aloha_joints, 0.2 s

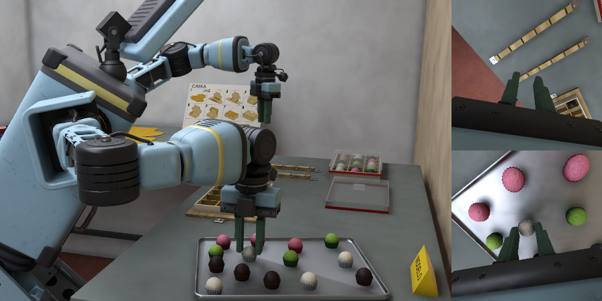R joints 132 81 -100 119 -87 91 -27, 415 -408 33, -1 0 -100, 91 -41 -1, 28. L joints 151 40 -113 76 -67 93 53, 590 304 172, 0 0 -100, 35 -94 0, 25. Torso joints 346. Base. Camera 221 -1430 458, 14 97 -22, 99 -14 1
[2.641, 0.696, -1.976, 1.329, -1.174, 1.620, 0.922, 0.23, 2.308, 1.408, -1.737, 2.081, -1.527, 1.581, -0.478, 0.25, 0.346, 0.000, 0.000, 0.000]

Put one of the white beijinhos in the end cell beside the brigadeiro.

[2.641, 0.696, -1.976, 1.330, -1.174, 1.620, 0.922, 0.23, 2.313, 1.408, -1.732, 2.081, -1.523, 1.589, -0.478, 0.24, 0.346, 0.000, 0.000, 0.000]
